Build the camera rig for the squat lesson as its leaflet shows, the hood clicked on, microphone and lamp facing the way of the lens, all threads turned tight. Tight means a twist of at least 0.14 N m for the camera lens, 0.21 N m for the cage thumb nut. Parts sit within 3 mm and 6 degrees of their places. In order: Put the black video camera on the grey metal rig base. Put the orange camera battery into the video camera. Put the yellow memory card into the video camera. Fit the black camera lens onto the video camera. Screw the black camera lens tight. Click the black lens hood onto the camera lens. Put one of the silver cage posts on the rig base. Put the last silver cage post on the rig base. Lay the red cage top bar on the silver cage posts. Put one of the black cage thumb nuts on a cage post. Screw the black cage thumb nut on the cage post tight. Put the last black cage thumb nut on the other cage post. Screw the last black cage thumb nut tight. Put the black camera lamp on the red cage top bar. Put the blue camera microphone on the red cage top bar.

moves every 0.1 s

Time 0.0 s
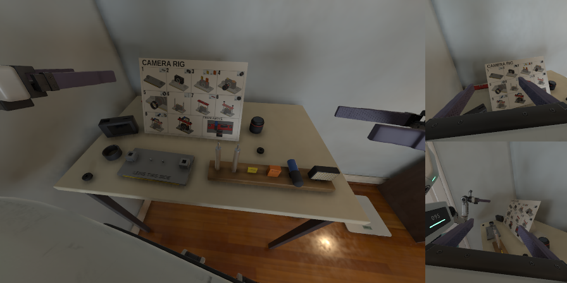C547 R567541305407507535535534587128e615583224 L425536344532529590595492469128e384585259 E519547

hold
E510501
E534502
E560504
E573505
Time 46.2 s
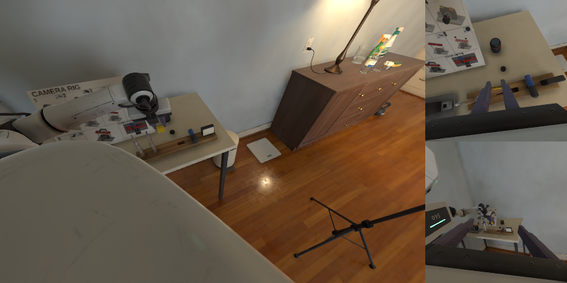C548 R587540279423507564562534571128e607582187 L443601370486587546595499530028e387557304 E538548

L492460513500508501500
L495469510500506501500
L497478507500504501500
L498489503
L499497501
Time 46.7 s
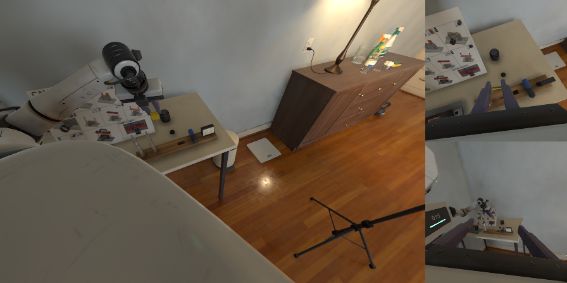C548 R587540279423507564562534571128e607582187 L440589374489587547597500523028e388556305 E538548

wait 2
B501500501
B507500506
B517500516
B530501527
L500501502 B542501537
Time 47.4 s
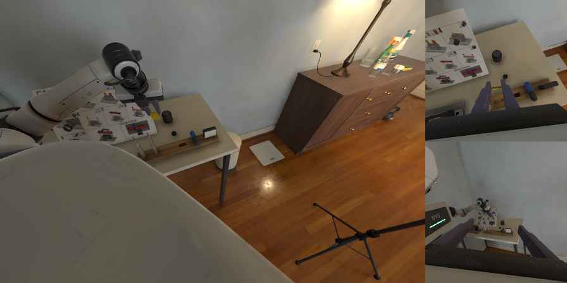C548 R587540279423507564562534571128e607582187 L440589374489587547597500522028e388556306 E538548

R500501503 B551502545
B557503551
L499501500 B562503555
L499501500 B563503557
B562503556
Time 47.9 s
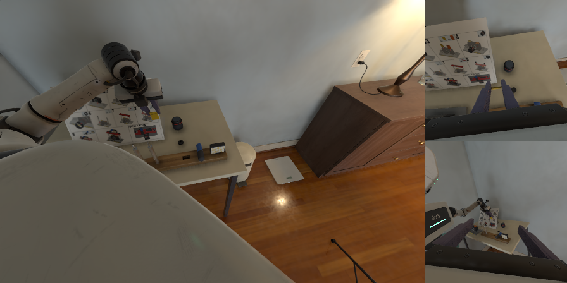C548 R587541280423507564562534571128e607582187 L440589373489587547597500522028e388557305 E538548

B559503553
B553503547
B544502540
B534501531
L500499499 B522500520
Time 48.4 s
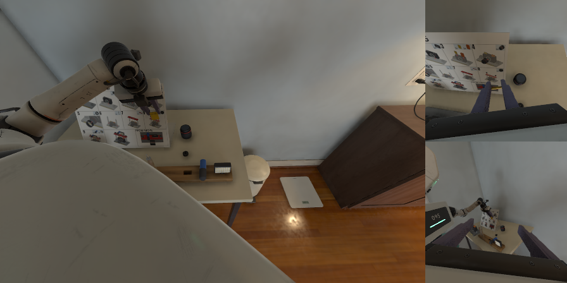C548 R587541280423507563561534571128e607582187 L440589373489588547597500523028e388557304 E538548

R500499498 B510500509
R500499497 L501499499 B501500508
L500499499 B498500520
R499500500 L499500500 B498500536
L498501500 B498500550
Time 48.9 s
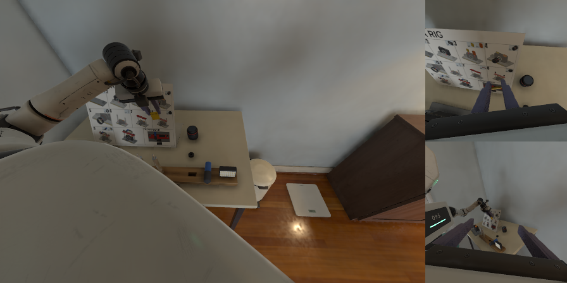C548 R587541279423507564562534571128e607582187 L440589374489587547597501523028e388556305 E538548

R499500502 B498500561
B497500567
B497500568
B498500564
B498499557
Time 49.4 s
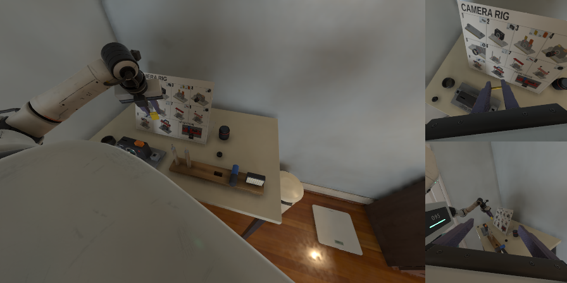C548 R587540280423507563562534571128e607582187 L440589373489587547597500522028e388557304 E538548

B498499546
B498500532
B499500516
R501500499 L502500501
hold
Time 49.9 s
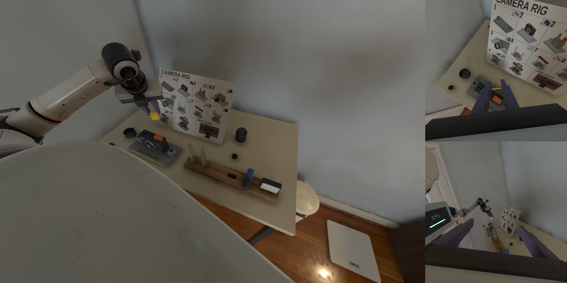C548 R587540280423507564562534571128e607582187 L440589374489587547597500523028e388557305 E538548

hold
hold
L496503499500505500500
L491505498500510500500
L485509497500515500500
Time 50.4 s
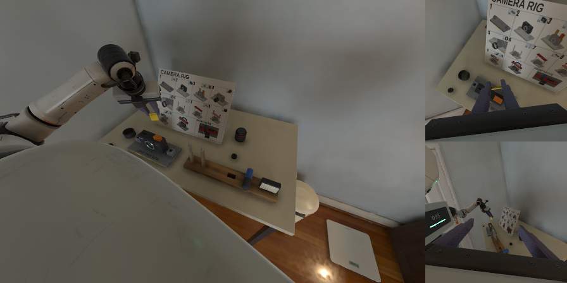C548 R587540279423507564562534571128e607582187 L438590373492587548599500515028e387561301 E538548

L481513497500520500500
L478517497500524500500
L476520497500525500500
L477523499501523500500
L480524501501520500500
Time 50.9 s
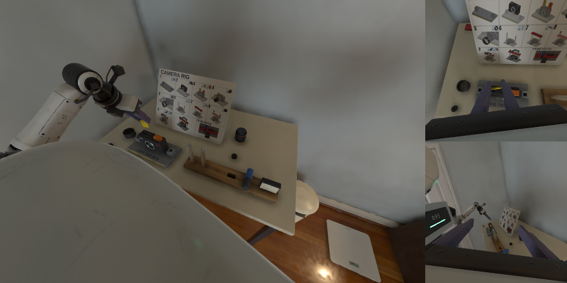C548 R587540279423507564562534571128e607582187 L427600372513587547596500473028e386575281 E538548

L485520502500516501500
L490515501500511501500
L495508501
L498502500500501500500
hold
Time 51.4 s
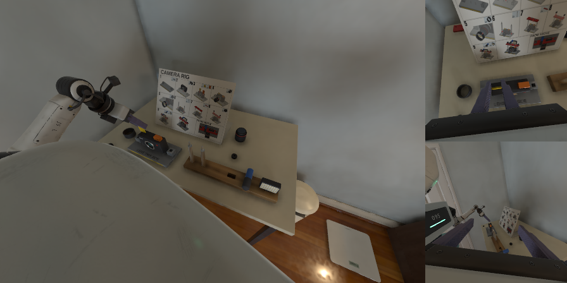C548 R587540279423507564562534571128e607582187 L422606372521587544590500457028e386577277 E538548

hold
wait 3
L500501500500501500500
L501504500
L501506500
L500506500
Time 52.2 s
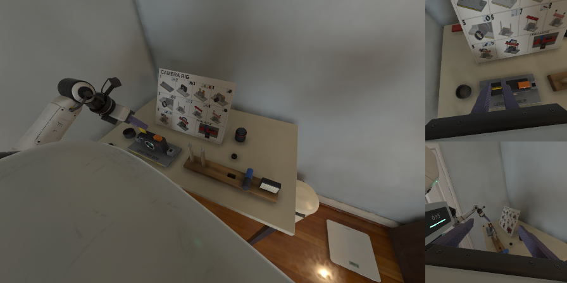C548 R587540279423507564562534571128e607582187 L422608372521587544590500456028e386577277 E538548

L500506500500501500500
L500506500
L500505500
L500505500
L500506500
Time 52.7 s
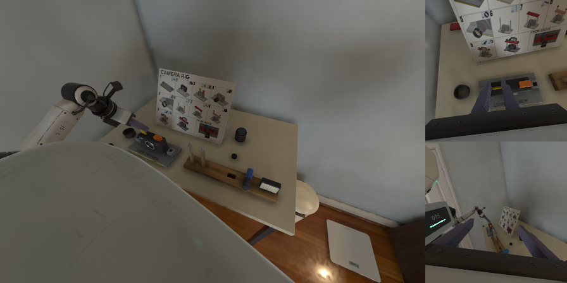C548 R587540279423507564562534571128e607582187 L422611372522587544590500455028e387578276 E538548

L500506500
L501506500
L501506500
L500505500
L500505500500500500514
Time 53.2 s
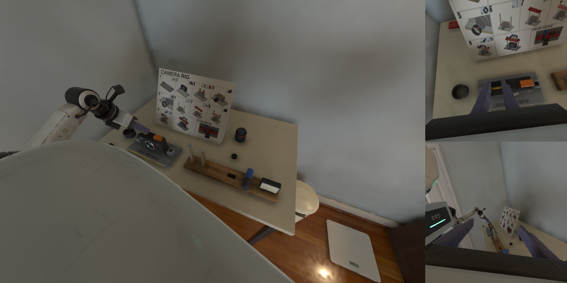C548 R587540279423507564562534571128e607582187 L422614372521587544590500456028e387579275 E538548

hold
hold
hold
hold
hold
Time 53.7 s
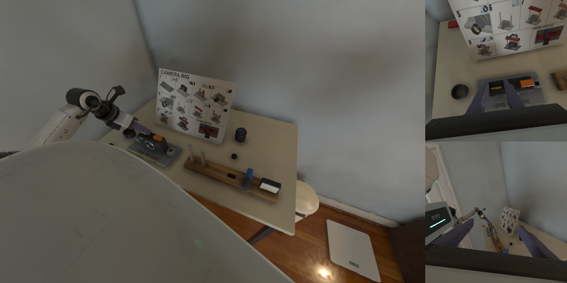C548 R587540279423507564562534571128e607582187 L422615372521588543590500456042e387579274 E538548

hold
hold
hold
L499489497
L500479495500500500504
L509475496500499499500
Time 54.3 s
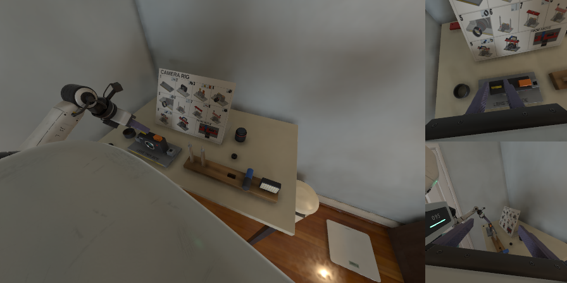C548 R587540279423507564562534571128e607582187 L422610371521587544590500456042e387578275 E538548

L521477498500498499514
L537485503501496500500
L551495506501495500525
L557499508501495499500
L558500508502495499507
